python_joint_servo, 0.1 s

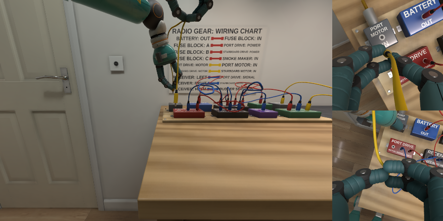R joints 150 60 -89 100 107 -80 143, 519 -50 284, 40 13 -91, 33 -94 1, 0, tips 0 -8 129, 12 3 130, -12 3 130. L joints 127 39 -88 67 -76 65 -63, 660 -25 125, 29 -29 -91, -49 -86 12, 0, tips 0 9 145, 12 -11 147, -12 -1 144. Torso joints 395. Base. Head 0 13. Camera 190 0 123, 98 0 -22, 0 -100 0
right.servo_j([2.624, 1.041, -1.548, 1.743, 1.869, -1.398, 2.501])
right.gripper.move(0.000)
right.move_thumb(0.000, -0.008, 0.129)
right.move_index(0.012, 0.003, 0.130)
right.move_middle(-0.012, 0.003, 0.130)
left.servo_j([2.218, 0.684, -1.529, 1.163, -1.327, 1.133, -1.108])
left.gripper.move(0.000)
left.move_thumb(0.000, 0.009, 0.145)
left.move_index(0.012, -0.011, 0.147)
left.move_middle(-0.012, -0.001, 0.144)
torso.move(0.395)
base.move(0.000, 0.000, 0.000)
head.move(0.000, 0.219)

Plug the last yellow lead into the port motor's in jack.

right.servo_j([2.579, 1.040, -1.564, 1.797, 1.828, -1.340, 2.614])
right.move_thumb(0.000, -0.003, 0.127)
right.move_index(0.012, 0.001, 0.129)
right.move_middle(-0.012, -0.001, 0.129)
left.servo_j([2.172, 0.676, -1.541, 1.164, -1.355, 1.087, -1.110])
left.move_thumb(0.000, 0.002, 0.141)
left.move_index(0.012, 0.002, 0.142)
left.move_middle(-0.012, 0.001, 0.144)
